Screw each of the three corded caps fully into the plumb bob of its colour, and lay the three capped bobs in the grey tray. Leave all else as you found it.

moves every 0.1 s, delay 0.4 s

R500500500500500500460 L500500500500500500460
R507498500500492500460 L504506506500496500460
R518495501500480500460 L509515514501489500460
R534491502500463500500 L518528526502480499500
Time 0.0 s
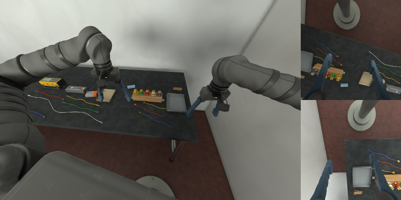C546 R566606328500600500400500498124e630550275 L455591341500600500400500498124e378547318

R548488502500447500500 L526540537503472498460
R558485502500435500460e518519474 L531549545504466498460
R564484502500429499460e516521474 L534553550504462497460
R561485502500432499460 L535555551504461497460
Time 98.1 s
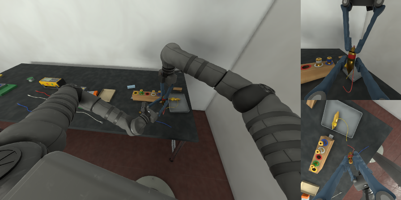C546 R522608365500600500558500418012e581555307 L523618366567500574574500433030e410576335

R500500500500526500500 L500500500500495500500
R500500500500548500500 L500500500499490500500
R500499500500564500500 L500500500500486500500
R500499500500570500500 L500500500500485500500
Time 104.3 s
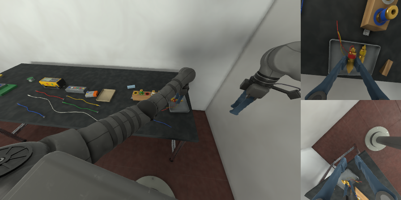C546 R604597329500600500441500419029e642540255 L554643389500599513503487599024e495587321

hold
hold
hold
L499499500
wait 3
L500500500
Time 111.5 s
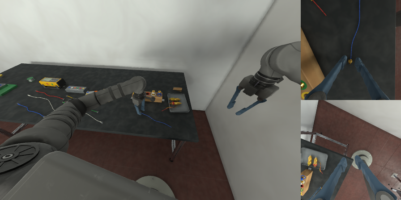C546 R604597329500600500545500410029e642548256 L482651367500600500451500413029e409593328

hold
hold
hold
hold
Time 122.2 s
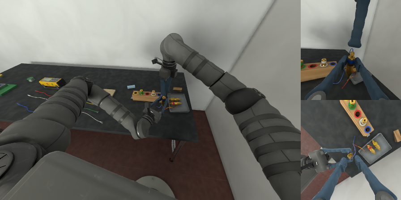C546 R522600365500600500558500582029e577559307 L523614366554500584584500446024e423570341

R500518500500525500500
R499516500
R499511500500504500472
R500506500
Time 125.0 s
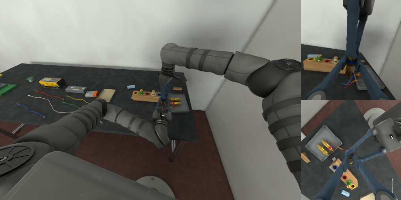C546 R522608365500600500436500423012e580536305 L522614366515500599599500485024e435598332

R499501500501580500500e496489498 L500499499500487500500
R500501500500579501500e498494499 L500499499500487500500
R500501500500579501500e499496499 L500499499500488500500
R499501500501579501500e495490498 L500499500501488500500
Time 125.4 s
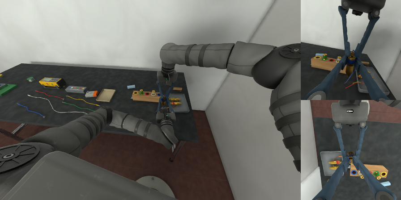C546 R522609365501600500400501499012e576527304 L522614366501500600600500499024e441606327

R499501500501579500500e490484496 L499499500501488500500e522520478
R499501500501575500500e486480495 L499499499500488500500
R500500500500555500500 L500499499500491500500
R500500500500532500500
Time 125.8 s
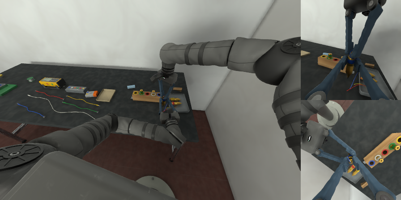C546 R522609365500600500435501576012e575524304 L522614366487500599599500513024e448614321

hold
hold
hold
hold
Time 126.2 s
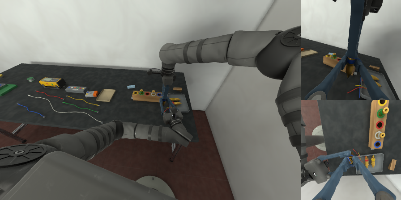C546 R522609365500600500503500600012e571518302 L522614366475500597597500525024e455619314

hold
hold
hold
L500500500500500500510
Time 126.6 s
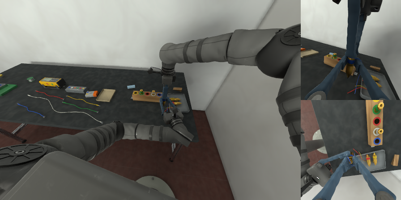C546 R522609365500600500510500599012e570518302 L522614366474500597597500526024e456620313

L500500500500500500505
hold
hold
hold
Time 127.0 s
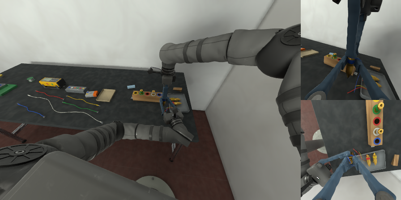C546 R522609365500600500510500599012e570518302 L522614366474500597597500526024e456620313

R500499500500485500500 L500501500500504500500
R500499500500461500500 L500502500500508500500e483496507
R500499500500438500500 L500502500500513500500e474492513
R501499500500426500500 L500502500500515500500
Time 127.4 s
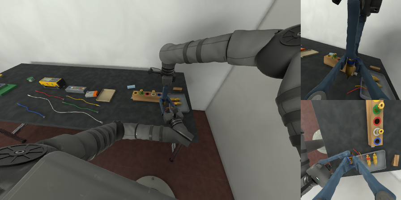C546 R522609365500600500510500600012e570518302 L522614366474500597597500526029e456620313

R501499500500421500500 L501502500500517500500
R501499500500420500500 L501503500500517500500
R500499500500419500500e513526504 L501503500500517500500
R500499500500419500500e510525504 L501503500500517501500
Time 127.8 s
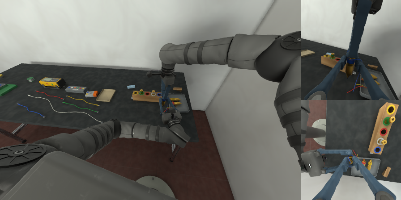C546 R522609365500600500468500595012e573521303 L522615366483500598598500517029e452619315

R500499500500418500500 L500503500499517501500
R500499500500418500500 L500503500499516500500
R501499500500419500500 L500503500499516500500
R501499500500419500500 L501503500500517500500
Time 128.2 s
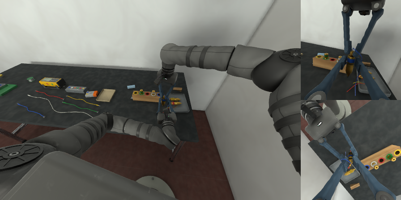C546 R522609365500600500407500536012e578529305 L522615366501499600600500499029e442613322

R501499501500419500500 L501503500500517500500
R500499501500418500500 L500503500500517500500
R500499500500418500500 L500503500499517500500
R500500500501418500500 L500503499499517501500e479461514
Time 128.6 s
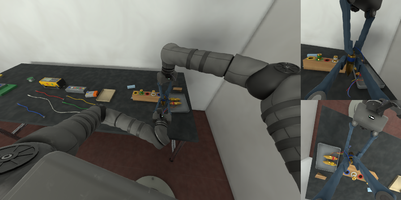C546 R522609365500600500414500450012e581538306 L522616366519500598598500481029e433603329

R500500500501419500500 L500503499499517501500
R500500500501419500500 L500503499500517500500
R500499500500428500500 L500502500500514500500
R499499500500442499500 L500501500500509500471
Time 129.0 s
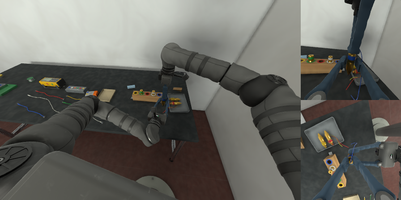C546 R522608365500600499485499401012e581547306 L522617366537500593593500463029e425593333

R500499500500462499500
R500499500501479500500
hold
hold
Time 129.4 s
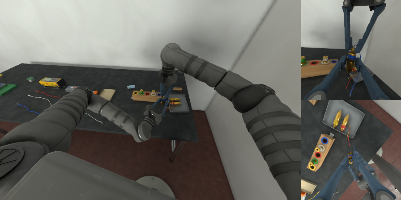C546 R522608365500600500564500423012e581555306 L522618366552500585585500448029e419581337

R500499500500514500500 L500500500500497500500
R500499500500537500500 L499500500500493500500
R500499500500558500500 L500500500500489500500
R500499500500570500500 L499500501500486500500
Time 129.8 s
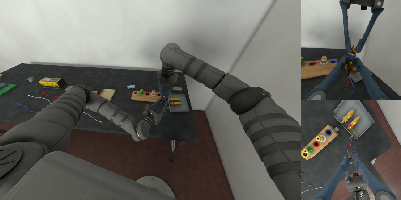C546 R522608365500600500581500442012e580558307 L523618366554500584584500446024e418579337

R500500500500574500500 L500500501500485500500
R500499500500576501500 L499500500500485500500
R500499500500576501500 L500500500500485500500e521530490
R500499500500577501500 L499500500500485500500
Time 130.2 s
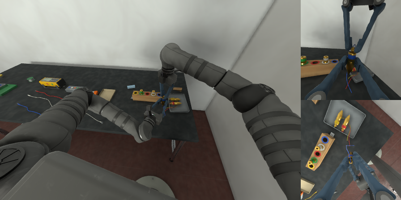C546 R522608365500600500553500415012e581555307 L522618366548500588588500452024e420583336

R500500500500577500500 L499500500500485500500
R500500500500577500500 L499500500500485500500
R500499500500576500500 L500500500500485500500
R500499500500576500500 L500500500500485500500
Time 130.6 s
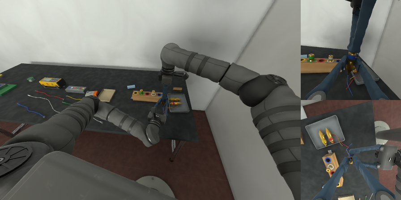C546 R522609365500600500473500404012e581547306 L522618366533500595595500467024e425593333

R500499500500576500500 L500500500500485500500
R500500500501577500500 L499500499499485500500
R500500500501577500500 L499500499500485500500
R500499500501577500500 L499500499500485500500
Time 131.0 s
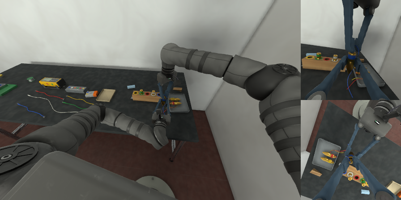C546 R522609365500600500410500456012e581539306 L522618366516500599599500484024e432603329

R500499500500577500500 L499499500500484500500
R500499500500577500500 L499499500500484500500
R500499500500577500500e485473494 L499500500500485500500
R500500500501576500500e483473494 L499500500500485500500
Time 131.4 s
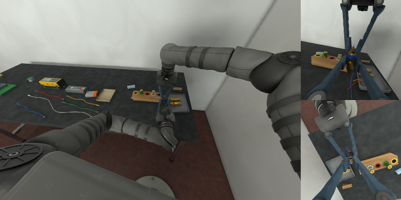C546 R522609365500600500407500537012e578531305 L522618366500500600600500500024e440612322

R500500500501562500500e485478494 L499500500500488500500e523515479
R500499500501539500500
hold
hold
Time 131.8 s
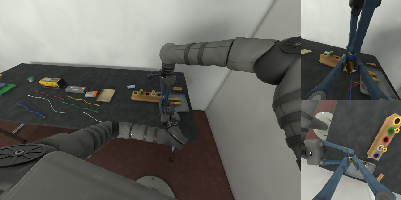C546 R522609365500600499466501594012e574523303 L522618366483500598598500517024e449619315

R501499500500502500500 L500500500
hold
hold
L500500500499500500510
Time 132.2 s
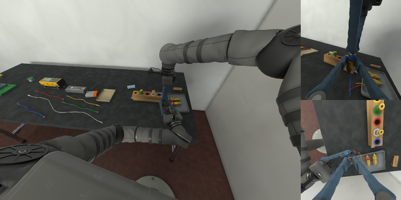C546 R522609365500600500509500600012e571518302 L521618366474499597597500526024e455623310

L500500500499500500506
hold
R500500500
R499499500500499500500 L500500500500500500500
R499499500500482500500 L500500500500503500500
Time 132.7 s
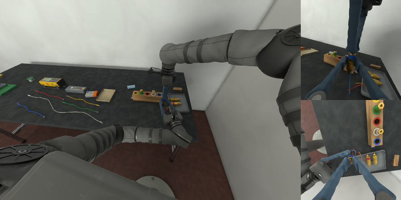C546 R522609365500600500510500599012e571518302 L522618366474500597597500526024e455623310

R499499500500458500500 L501500500500508500500
R500499500500437500500 L501500500500513500500
R501500500500426500500 L501500500500516500500
R500499500500421500500e515525505 L500500500500517500500
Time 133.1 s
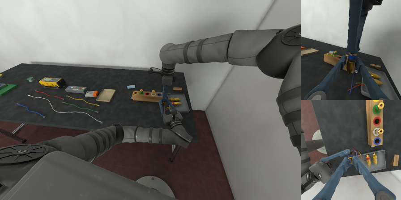C546 R522609365500600500510500600012e571518302 L522618366474500597597500526030e455623310

R501499500500419500500e513525504 L500500500500517500500
R500499500500419500500 L500500500500517500500
R501499500500419500500 L501500500500516500500
R501499500500419500500 L501500500500516500500
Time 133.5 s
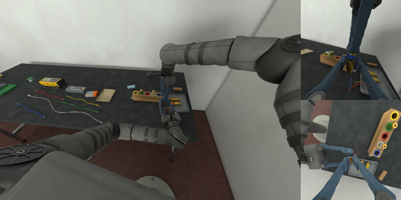C546 R522609365500600500456500590012e575523303 L522618366485500599599500515030e449620314

R500499500500419500500 L501500500500516500500e473468523
R500499500500418500500 L500500500500517500500
R500499501500418500500 L500500500500517500500
R500499501500418500500 L500501500499517500500
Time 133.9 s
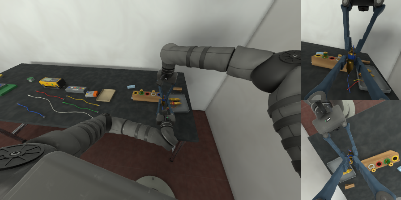C546 R522609365500600500403500523012e579532305 L522618366504500600600500496030e439613322

R500500501501419500500 L500501500499517500500
R500500500501419500500 L500500500499517500500
R500500500501419500500 L500500500500517501500
R500499500501419499500 L500500500500517501500
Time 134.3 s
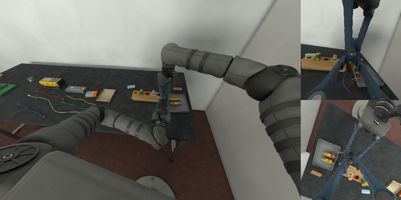C546 R522608365500600500421499438012e581541306 L522618366522499598598500478030e430603328

R500499500500419499500 L501500500500517500500
R500499500500429499500 L501500500499513500500
R500499500500444500500 L501500500499509500470
R500499500500463500500
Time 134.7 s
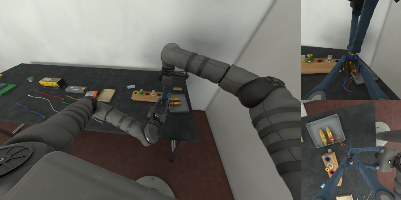C546 R522609365500600500498500400012e582550306 L522618366539500592592500461030e422592333

L500500500
hold
R500500500500498500500
R500500500500516500500 L500500500500497500500e506504500
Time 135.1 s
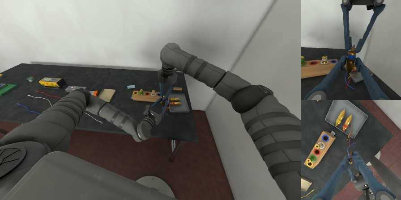C546 R522608365500600500570500429012e580557307 L523618366553500585585500447030e417583335

R500499500500539500500 L499500500500492500500e511513498
R501499500500560500500 L500500500500488500500
R501499500500570500500 L500500500500486500500
R500499500500575500500 L499500500501485500500
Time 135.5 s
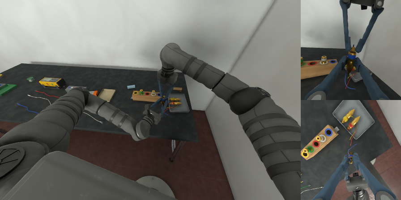C546 R522608365500600500581500442012e580558307 L523618366555500584584500445024e416582336

R500499500500576500500 L499500500501485500500
R500499500500577500500 L499500500500485500500
R500499500500576500500 L499500500500485501500
R500499500501577500500 L499500500500485501500
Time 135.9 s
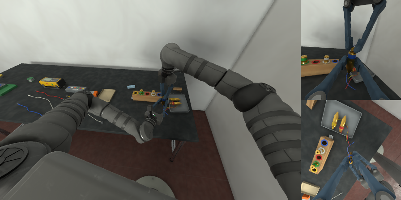C546 R522609365500600500542500409012e581553307 L523618366546500589589500454024e420587335

R500500500501577500500 L499500499500485500500
R500499500501577500500 L499500499500484500500
R500499500500576501500 L500500499500484500500
R500499500500576501500 L500499499500485500500
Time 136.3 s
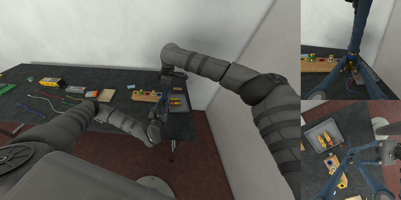C546 R522609365500600499461500408012e581545306 L522618366530500595595500470024e426597331

R500500500500576500500 L500500499500485500500
R500500500501577500500 L499500499500485500500
R500500500501577500500 L499500499500485500500
R500499500501577500500 L500499499500485500500
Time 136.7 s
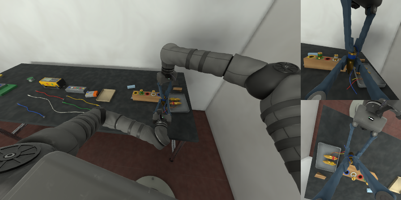C546 R522609365500600500405500467012e580537306 L522618366514500599599500486024e434608325

R500499501500577500500 L500499500500485500500
R500499501500577500500e483473494 L499499500500485500500
R500500501500576500500e482473494 L499500500500485500500
R500500500501560500500 L499500499500488500500
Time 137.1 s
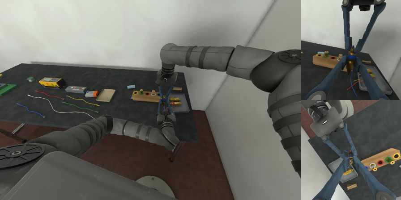C546 R522609365500600500413500548012e578529304 L522618366497500600600500503024e442616319

R500500500501537500500
hold
hold
hold
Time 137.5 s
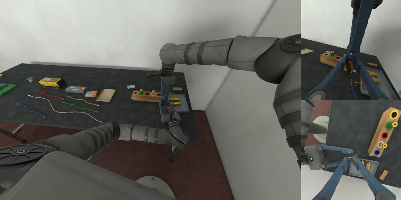C546 R522609365500600499478501598012e573521303 L522618366480500598598500520024e451622312

hold
hold
hold
L500499500
